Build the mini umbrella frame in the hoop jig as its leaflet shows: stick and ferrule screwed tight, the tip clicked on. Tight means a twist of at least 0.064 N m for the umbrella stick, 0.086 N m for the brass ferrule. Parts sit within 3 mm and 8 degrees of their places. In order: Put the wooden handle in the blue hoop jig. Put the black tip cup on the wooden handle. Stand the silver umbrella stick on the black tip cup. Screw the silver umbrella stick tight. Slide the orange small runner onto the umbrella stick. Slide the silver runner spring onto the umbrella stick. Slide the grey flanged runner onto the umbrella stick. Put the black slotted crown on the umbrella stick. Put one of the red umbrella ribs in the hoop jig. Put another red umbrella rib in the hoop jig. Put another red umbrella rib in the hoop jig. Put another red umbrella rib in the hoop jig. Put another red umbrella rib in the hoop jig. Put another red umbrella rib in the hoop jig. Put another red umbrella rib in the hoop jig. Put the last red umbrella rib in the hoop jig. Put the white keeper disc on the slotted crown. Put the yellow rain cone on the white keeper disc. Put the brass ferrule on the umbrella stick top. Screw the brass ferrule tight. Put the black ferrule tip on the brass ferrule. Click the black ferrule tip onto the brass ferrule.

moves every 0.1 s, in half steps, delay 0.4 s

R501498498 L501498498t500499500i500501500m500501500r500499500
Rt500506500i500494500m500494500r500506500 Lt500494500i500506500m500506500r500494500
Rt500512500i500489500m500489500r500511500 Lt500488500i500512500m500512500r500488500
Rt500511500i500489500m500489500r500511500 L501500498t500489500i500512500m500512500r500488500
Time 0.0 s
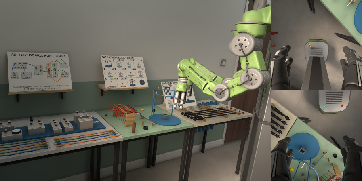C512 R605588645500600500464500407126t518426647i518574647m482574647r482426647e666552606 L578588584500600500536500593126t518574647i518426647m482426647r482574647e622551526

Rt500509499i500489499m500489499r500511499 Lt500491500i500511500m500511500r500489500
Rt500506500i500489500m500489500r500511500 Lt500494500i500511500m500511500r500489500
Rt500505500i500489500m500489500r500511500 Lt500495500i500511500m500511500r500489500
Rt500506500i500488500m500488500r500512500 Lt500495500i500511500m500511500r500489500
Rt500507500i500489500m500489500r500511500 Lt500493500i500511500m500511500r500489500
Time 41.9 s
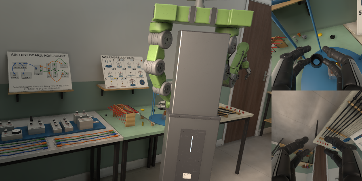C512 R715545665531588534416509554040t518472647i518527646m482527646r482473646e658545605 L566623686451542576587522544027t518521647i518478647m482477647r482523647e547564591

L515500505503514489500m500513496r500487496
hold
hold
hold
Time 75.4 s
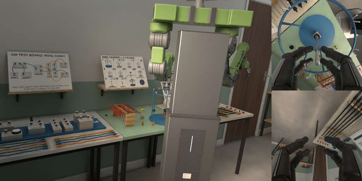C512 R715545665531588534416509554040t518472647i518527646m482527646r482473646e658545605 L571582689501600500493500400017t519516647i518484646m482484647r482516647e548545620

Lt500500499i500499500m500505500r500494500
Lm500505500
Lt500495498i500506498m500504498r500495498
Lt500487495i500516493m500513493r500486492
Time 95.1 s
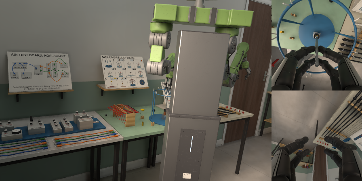C512 R715545665531588534416509554040t518472647i518527646m482527646r482473646e658545605 L578583685500600500575500566004t519509646i518490645m482494646r482504646e548531614

L488498503500574500500
hold
Lt499488494i501518492m500520489r500479489
L499498498500500500500t499493497i501511496m500513494r500486494
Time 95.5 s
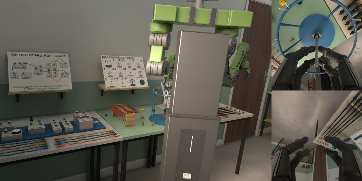C512 R715545665531589534416509554040t518472647i518527646m482527646r482473646e658545605 L574583685500600500596500472004t519509646i518490645m482494646r482504646e547532613

Lt499494498i501508497m500511495r500489495
Li501509496
Lt500495498i501507497m500508496r500491496
Lt500498499i500502499m500503499r500497499
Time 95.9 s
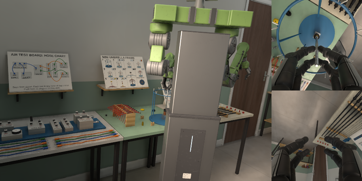C512 R715545665531588534416509554040t518472647i518527646m482527646r482473646e658545605 L573583685500600500582500442004t519509646i518490645m482494646r482504646e546530613

Lt500500499i500499500m500500499r500501500
Lt500501500i500499500m500499500
Lt500502500i500499500m500499500r500502500
Lt500502500i500498500m500498500r500502500
Lt500506500i500495500m500493500r500507500
Li500495500m500492500r500511500
Lt500503500i500497500m500493500
Lt500501500
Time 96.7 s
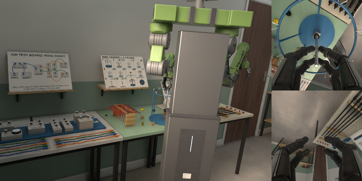C512 R715545665531588534416509554040t518472647i518527646m482527646r482473646e658545605 L573583685500600500582500442008t518511646i518487646m482492646r482506647e547530613

L498498497502492499500
L503500494502454499500
L509500492500414500500
L515500494498394501500
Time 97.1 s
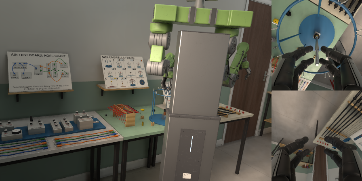C512 R715545665531588534416509554040t518472647i518527646m482527646r482473646e658545605 L573583685500600500582500442018t518517646i518483646m482485647r482515647e547530613

L517498497500388500500
L516498500500386500500
L514498504500388500500
L511498507499388498500
